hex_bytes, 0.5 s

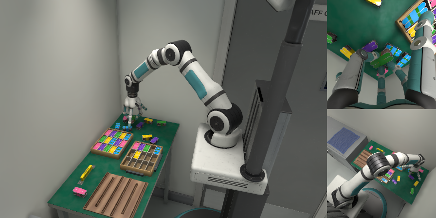R -154 836 1305, 0 100 0, -92 -1 39, 28, tips 0 -22 147, 107 -35 134, 13 18 146, -12 17 147, -108 -35 133. Base. Camera 917, 2 51 86, 100 -4 0

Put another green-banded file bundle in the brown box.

CEE5917FD7F880D76BD8D800800800800800800800800800800800800800800800800800800
